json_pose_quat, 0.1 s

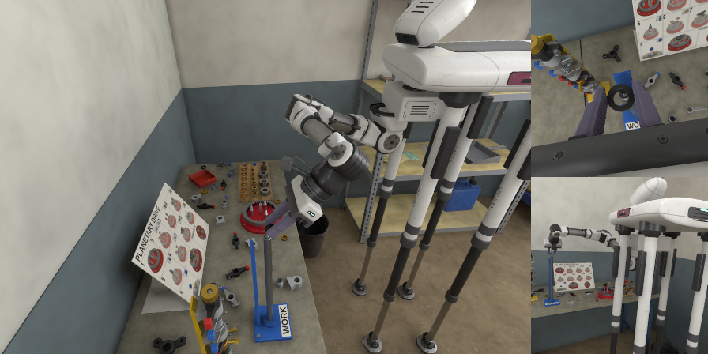R 624 501 404, 70 11 -71, 15 -99 -1, 32. Base. Camera 590 980 845, 8 -84 -54, -100 -7 -3
{"arm": {"position": [0.624, 0.501, 0.404], "rotation": [0.033, -0.922, -0.066, -0.380], "gripper": 0.032}, "base": [0.000, 0.000, 0.000]}

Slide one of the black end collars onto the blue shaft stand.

{"arm": {"position": [0.635, 0.500, 0.390], "gripper": 0.023}}
